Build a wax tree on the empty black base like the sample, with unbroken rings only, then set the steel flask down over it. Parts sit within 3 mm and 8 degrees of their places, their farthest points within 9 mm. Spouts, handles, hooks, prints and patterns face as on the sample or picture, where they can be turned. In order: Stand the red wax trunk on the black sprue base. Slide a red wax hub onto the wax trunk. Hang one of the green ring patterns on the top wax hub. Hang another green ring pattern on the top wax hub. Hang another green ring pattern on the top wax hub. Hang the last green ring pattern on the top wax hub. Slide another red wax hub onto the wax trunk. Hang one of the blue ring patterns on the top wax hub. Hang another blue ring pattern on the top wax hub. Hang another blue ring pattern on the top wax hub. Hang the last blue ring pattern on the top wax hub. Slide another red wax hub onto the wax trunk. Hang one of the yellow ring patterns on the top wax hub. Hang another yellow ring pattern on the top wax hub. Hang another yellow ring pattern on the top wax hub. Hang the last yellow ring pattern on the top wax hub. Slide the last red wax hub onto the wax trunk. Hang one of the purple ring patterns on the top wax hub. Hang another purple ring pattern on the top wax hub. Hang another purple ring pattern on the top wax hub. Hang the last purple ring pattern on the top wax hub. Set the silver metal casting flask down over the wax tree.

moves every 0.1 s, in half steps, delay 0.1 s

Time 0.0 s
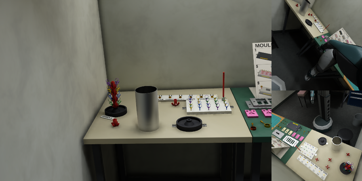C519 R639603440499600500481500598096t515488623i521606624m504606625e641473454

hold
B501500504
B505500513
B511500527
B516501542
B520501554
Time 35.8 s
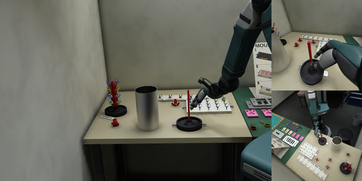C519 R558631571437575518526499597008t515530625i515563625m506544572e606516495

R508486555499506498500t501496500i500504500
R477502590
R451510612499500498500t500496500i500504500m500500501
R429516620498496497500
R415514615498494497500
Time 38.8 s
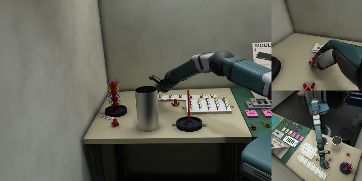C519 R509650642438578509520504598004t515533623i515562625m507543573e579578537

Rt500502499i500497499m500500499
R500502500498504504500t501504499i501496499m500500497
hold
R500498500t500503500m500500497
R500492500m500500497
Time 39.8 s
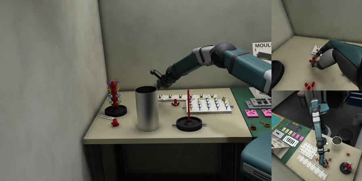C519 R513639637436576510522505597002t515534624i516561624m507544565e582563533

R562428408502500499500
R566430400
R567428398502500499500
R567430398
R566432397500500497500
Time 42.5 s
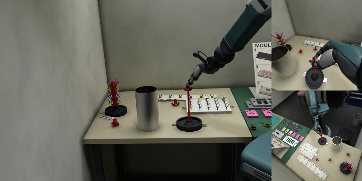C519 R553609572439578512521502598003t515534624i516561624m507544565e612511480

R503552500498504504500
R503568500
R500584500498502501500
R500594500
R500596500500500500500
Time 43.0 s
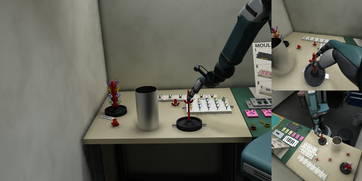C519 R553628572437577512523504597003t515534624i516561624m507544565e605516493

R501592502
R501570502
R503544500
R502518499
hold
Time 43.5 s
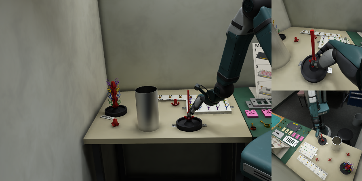C519 R553643572437577512523504597003t515534624i516561624m507544565e598523506

hold
Rt500503499i500498500
Rt500501500i500499500
Rt500499500i500501500
Rt500498500i500502500
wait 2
R503498500t500497500m500500502
R513490497499502498500i500501500m500501504
R528478496499504498500t500497501m499500504
R543466499500506497500m499501504
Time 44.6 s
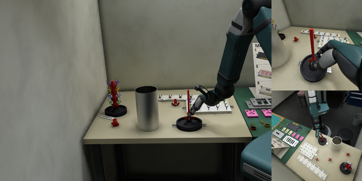C519 R554642572438577512524504597008t515530624i516564625m507545568e600521504

R553464509501506492500i500501500m500500502
R561474541499502483500t500499500m500500502
R564488572498498471500t500504500i500497501m500499504
R570498595496492465500
R575500601494488464500i500496500
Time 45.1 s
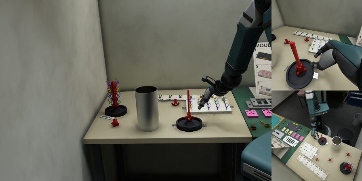C519 R569636582450586512526501597008t515531625i516564626m506544573e608519502

R577502605494486464500t500505499i500495499
R577506605493484465500t500501500i500499500
R574508600491484469500t500499500
R565512586492484473500i500501500
R546528558496488482500
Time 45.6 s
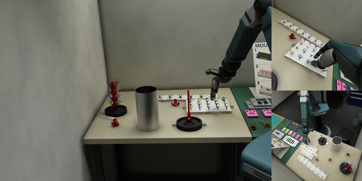C519 R588638607477597501513502599003t515533624i516561626m506544574e612527516

R528546532498494491500
R511550511499498496500
R505542503
R503524500
hold
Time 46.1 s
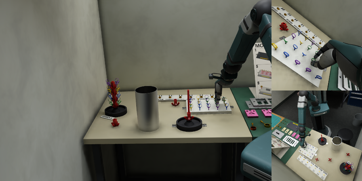C519 R593648613483599498508504600004t515533624i516560625m506544574e612534524

hold
hold
Rt500505500i500496500
hold
Rt500505500i500495500
Rt500505500i501495500
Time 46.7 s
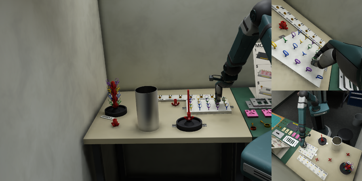C519 R593648613483599498508504600000t515537624i516557626m506544574e612534524

Rt500504500i501495500
Rt500504500i501495500
R499494498t500503499i500496499
R499482498t500505498i500494498m500500497
R500462500t500506498i501495498
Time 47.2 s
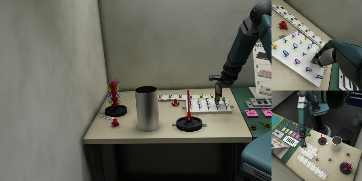C519 R593648613483599498508504600000t515540625i517550625m506544574e612533523

R500440500t501508498i501495498m500500497
R492432496497502502500m500500497
R480442488490504503500t501509498m500500497
R461464477481506505500
R440484466471508508500
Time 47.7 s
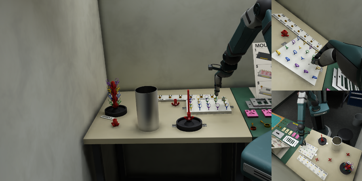C519 R589633611481598492511510599000t515539625i517549625m506544568e612527516

R423496457463512509500t501510498m500500499
R413498451461514505500
R412498450458514502500
R411500445459516499500
R412504447462516497500
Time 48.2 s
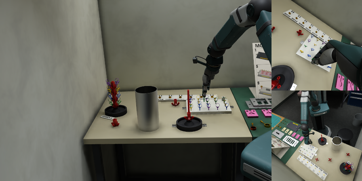C519 R568632597474589462522543588000t514539626i517549625m506544567e603530517

R418506450467514493500
R434512455473510491500
R458524459482504494500
R478528469492500496500
R493524478
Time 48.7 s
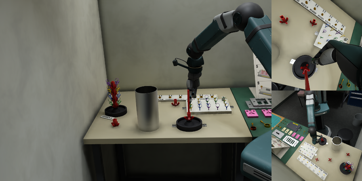C519 R554636585476581447530558575000t514539626i517549625m506544567e595535519

R499514488
hold
hold
hold
R498504501492502496500
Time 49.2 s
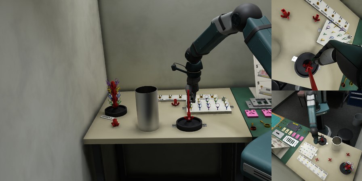C519 R553638584476581447530559575000t514539626i517549625m506544567e594535519

R496508501487504493500
R494512499489502496500
R496510495496500498500
R499508493
R501508494
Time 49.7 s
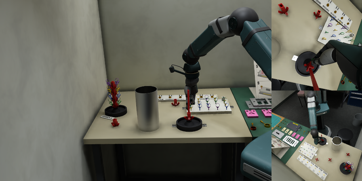C519 R553640583477578442533562571000t514539626i517549625m506544567e592538522

R503508495
R502508493
R502508493
R501510494
hold
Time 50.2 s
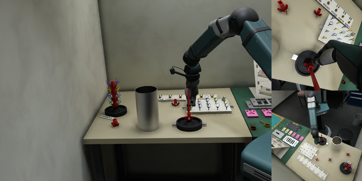C519 R553642582477578442533562571000t514539626i517549625m506544567e593538522

hold
hold
R499500498
R500500500
R500500500
R500500500t501509497i500498499m500500502
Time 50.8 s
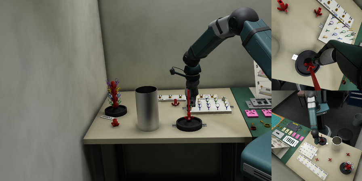C519 R553642582477578442533562571000t514539626i517549625m506544567e592538522

Rt501505498i500499500m500499504
Rt501498499i499505501m500500505
Rt501493499i498514502m500500504
Rt501494499i498513501m500500503
Ri498513500
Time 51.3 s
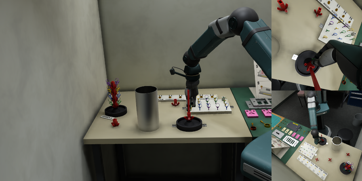C519 R553642582477578442533562571000t515535625i516555626m506544573e592538522

Ri500503498
hold
R500498500
R501496502
R502492506
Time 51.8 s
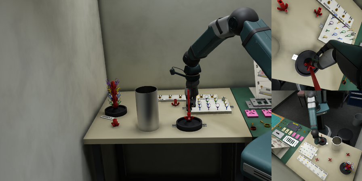C519 R553642582477578442533562571004t515533624i516561625m506543574e592538522

R502478516
R505464526501502502500
R515460542507500502500
R528468555515496506500
R546484565526488510500
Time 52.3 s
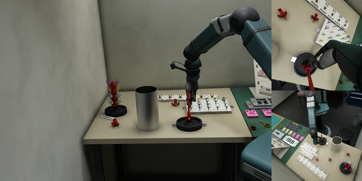C519 R555635589476579444532561573004t515533624i516561625m506543574e595537522

R559498571536482510500
R565504576540478509500
R565506576543478507500
R566510578545478502500
R567512575547478498500
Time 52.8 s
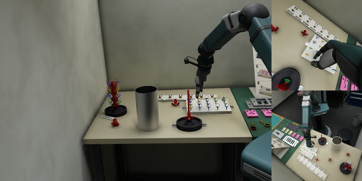C519 R570635608478592468515535592004t515533624i516561625m506543574e604535523

R563514570543480494500
R554518559538484493500
R537534540526490495500
R520550519515494496500
R509550508
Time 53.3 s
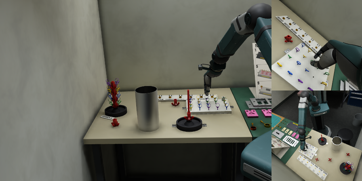C519 R583641624485599495502505600004t515533624i516561625m506543574e608538527

R504540502
R501522502
R500508500
R500500500
hold
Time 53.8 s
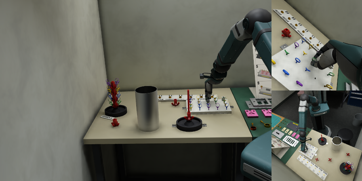C519 R584648624485599497501504600004t515533624i516561625m506543574e608541530

hold
Rt500505500i500496500
hold
Rt500505500i501496500
Rt500505500i501496500
Rt500504500i501496500
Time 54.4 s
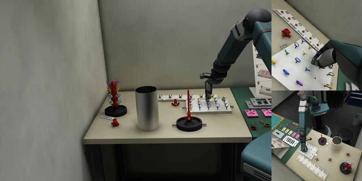C519 R584648624485599497501504600000t515538624i516556625m506543574e608541530

Rt500505500i500496500
R500498500t500502500i500496500
R500486500t500505499i500496499m500500499
R500470500t500506498i501495498m500500497
R500448500i501495498
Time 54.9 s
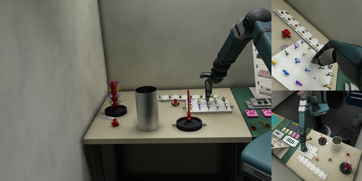C519 R584644624485599497501504600000t515542625i517553625m506544572e608540528

R496432495499498498500m500500497
R485432481493490495500m500500497
R469446464487480487500m500500497
R447466443480464481500
R429478426476452476500
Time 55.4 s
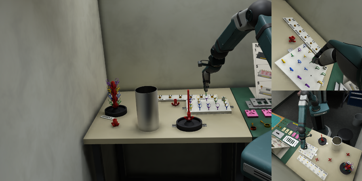C519 R578631617494599487488512599000t515543624i517553625m506544568e607533521

R419482416472446474500m500500499
R419482414470444475500
R422480411470442475500
R425482409470440475500
R419494411473438478500
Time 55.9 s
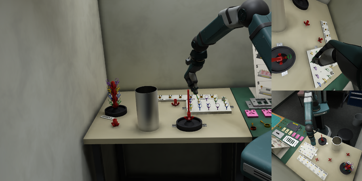C519 R560626594527591469448541575000t515542624i517553625m506544568e597531517

R409510417474436480500
R405528425478436482500
R410542434482440486500
R438548450488454491500
R471546467493472495500
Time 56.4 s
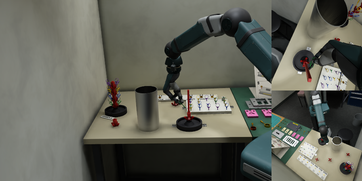C519 R539634576556580477426560531000t515543624i517553625m506544568e582539517

R498536484
R508524494
R507512499
hold
hold
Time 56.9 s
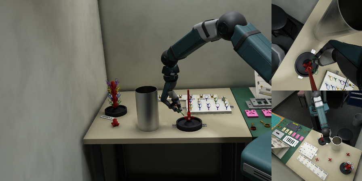C519 R540638575556580478426560528000t515543624i517553625m506544568e581540517

hold
R505502496508494507500
R507504492517490512500
R508504494516492510500
R508508497
R506510501
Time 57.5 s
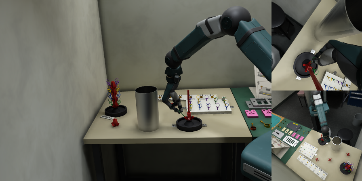C519 R541639574552584488421553530000t515543624i517553625m506544568e584535514

R506508501
R508506501500502500500
R508508501
R508510501
R507510499
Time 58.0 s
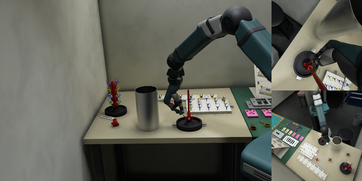C519 R543641574552585488421553530000t515543624i517552625m506544567e584535514

hold
hold
hold
R501500502
hold
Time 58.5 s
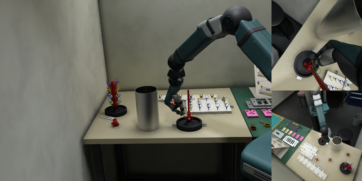C519 R543642574552584488421553530000t515542624i517553625m506544567e584536514

R500500500
R500500500t501503499i501497499m500500502
Rt501501500i500499500m500500504
Rt500493500i499506500m500500505
Rt500490500i498510500m500500504
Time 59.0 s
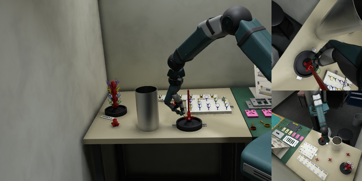C519 R543642574552584488421553530000t515541624i517553626m506543571e584536514

Rt500492500i498511499
Ri499505500
Ri500501500m500500501
R498496501i500498500
R496492501
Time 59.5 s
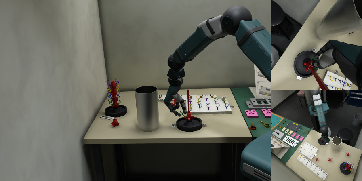C519 R543642574552584488421553530004t515533624i515562625m506543574e584536514

R486480501500498500500i500499500
R480470503
R486466514501504502500
R504470528502514503500
R536482548506530508500
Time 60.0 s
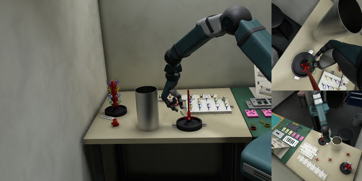C519 R541634578550585486422552535004t515533624i515561625m506543574e585535514

R565494566509546511500
R585504578511556514500
R593508582515560516500
R596506580518562519500
R597502574520564522500
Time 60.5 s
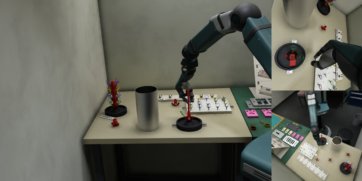C519 R560636596530592476442537572004t515533624i515561625m506543574e596534519

R598502573523562523500
R599504574523562523500
R601506573521560524500
R599508570521556524500
R591512563520550522500
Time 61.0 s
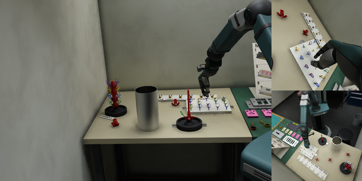C519 R583637615499599486484513598004t515533624i515561625m506543574e608533522

R578518553518542519500
R554534536513528513500
R530548519508514507500
R513548507
R504538502
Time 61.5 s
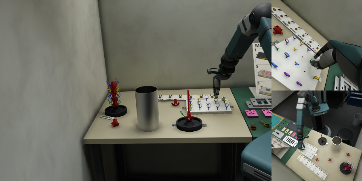C519 R594646623487599497505504600004t515533624i515561625m506543574e612538527

R502522499500500500500
hold
hold
hold
Rt500505500i500496500
hold
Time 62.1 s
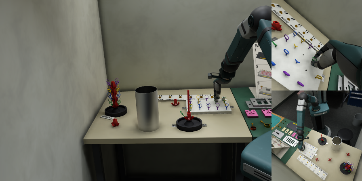C519 R594648623487599497505504600002t515534624i516560625m506543574e612539529

Rt500505500i500496500
Rt500505500i500496500
Rt500505500i500496500
Rt500504500i501495500
R500492500t500502499i500498499
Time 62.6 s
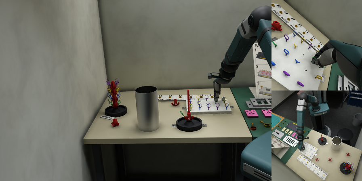C519 R594648623487599497505504600000t515541625i516554626m506543574e612539529

R500480500t501505498i501495498m500500498
R500462500t501506498i501495498m500500497
R500442500m500500497
R497436492498506504500m500500497
R491446482491518512500t500504499m500500497
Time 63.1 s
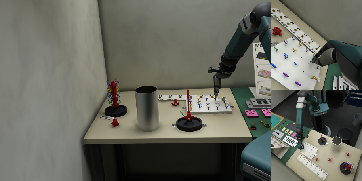C519 R594638623486599497507504600000t515543624i517553625m506544571e613534524

R484466467485532522500m500500497
R477484452478548530500
R474496439473558534500
R474500434470564534500
R471500434470566529500
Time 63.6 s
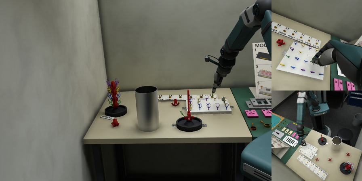C519 R587633610458590491543528586000t515543624i517553625m506544568e612528517

R468500434470566526500
R468500434470564524500
R467498432472564520500
R467500432471564515500
R464502432471564512500
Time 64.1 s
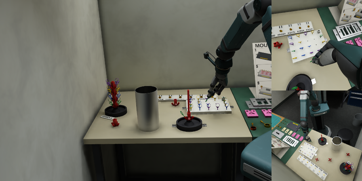C519 R579632593438578500572557540000t515543624i517553625m506544568e609523509

R464502432472564510500
R463500430472564504500
R464500432474562500500
R461502434478558497500
R461510447481546495500
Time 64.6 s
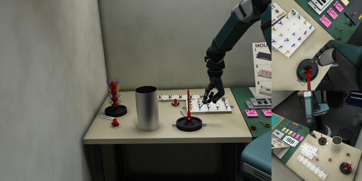C519 R569633576440578518576562483000t515543624i517553625m506544568e605520503

R461522464486530496500
R469528484492514496500
R479524496
R490514500
R496506501
